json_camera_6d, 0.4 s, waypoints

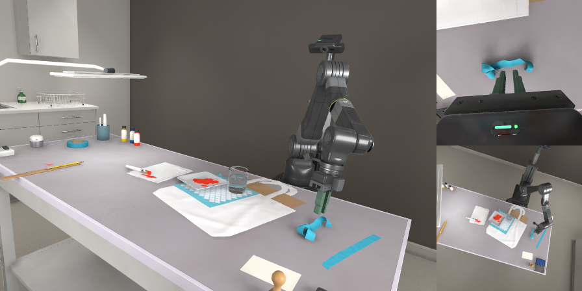R 317 198 916, -17 97 19, 77 1 64, 16. Camera 450, 7 -97 -23
{"arm": {"position": [0.317, 0.198, 0.916], "rotation": [-0.613, -0.258, 0.746, 0.771, 0.009, 0.637], "gripper": 0.016}}

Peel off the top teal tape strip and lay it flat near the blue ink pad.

{"arm": {"position": [0.305, 0.200, 0.911], "rotation": [-0.686, -0.212, 0.697, 0.725, -0.116, 0.679], "gripper": 0.016}}
